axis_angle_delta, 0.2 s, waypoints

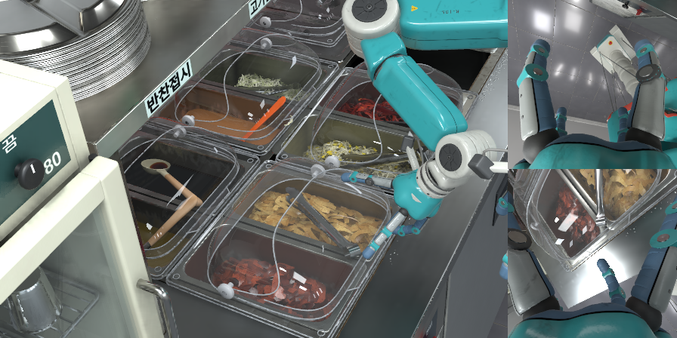R 357 -353 991, 29 -50 -82, -34 74 -57, 103, tips 0 -98 105, 101 0 104, 0 18 123, -101 0 104. L 419 -1 1254, 0 0 -100, 0 -100 0, 126, tips 0 73 123, 73 0 123, 0 -73 123, -73 0 123. Camera 1025 391 1944, -38 -67 -64, -82 56 -10

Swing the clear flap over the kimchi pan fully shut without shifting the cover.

right position: 0.2 -0.2 0.5; rotation: 0.74 0.16 -0.65 0.9; gripper: 10.3; thumb: 0.0 -0.1 -0.1; index: 0.0 0.0 0.0; middle: 0.0 0.0 0.0; ring: 0.0 0.0 0.0
left position: 0.0 0.0 0.0; rotation: -0.45 -0.86 -0.22 0.1
